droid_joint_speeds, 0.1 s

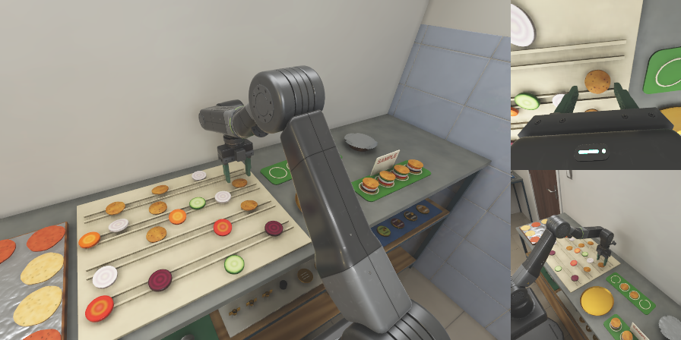R joints -3 55 55 -1 79 4, 676 -35 50, -15 -2 -99, 0 -100 2, 67. Torso joints 411. Base. Camera 46 276 601, 69 -41 -60, -49 -87 3

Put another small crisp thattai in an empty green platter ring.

[0.03, 0.01, 0.03, 0.03, -0.06, -0.04, 0.39, 0.000, 0.000, 0.000, 0.00]
